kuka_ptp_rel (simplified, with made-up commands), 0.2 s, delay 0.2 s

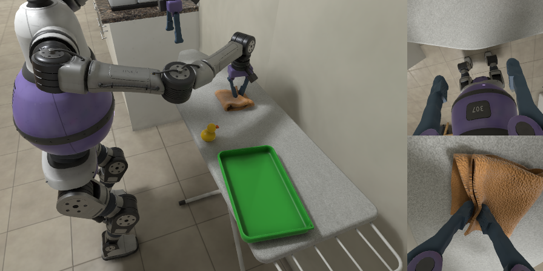R joints 78 17 -73 50 -107 93 -51, 650 -192 907, 0 0 -100, -99 14 0, 6. L joints 112 1 -87 77 -69 98 -102, 441 -60 1132, 0 0 -100, 0 -100 0, 100. Torso joints 229. Camera 176 -1045 1563, 26 69 -68, 93 -36 0

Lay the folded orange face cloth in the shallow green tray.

R: PTP_REL {A1 1.02, A2 0.49, A3 0.23, A4 1.46, A5 0.46, A6 1.62, A7 1.15}
R: GRIP(5.5)
L: PTP_REL {A1 -0.02, A2 -0.03, A3 -0.01, A4 -0.07, A5 -0.01, A6 0.01, A7 -0.05}
